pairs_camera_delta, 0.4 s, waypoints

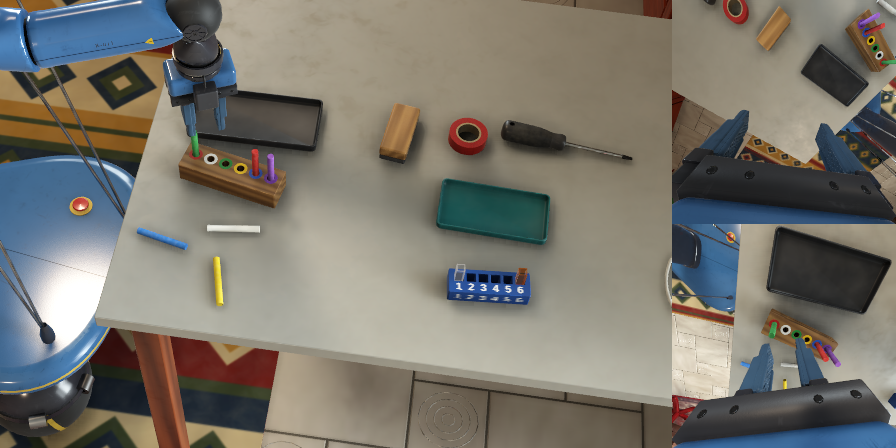R -195 -152 1660, -3 56 83, 96 -22 19, 33. L 8 -405 1665, -2 57 82, -96 22 -17, 94. Camera 1424, 4 -56 -83

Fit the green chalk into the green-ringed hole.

R: position x=-20 y=+0 z=+14 rotation rx=+0.1 ry=+3.4 rz=+5.6 | L: position x=+1 y=+0 z=+0
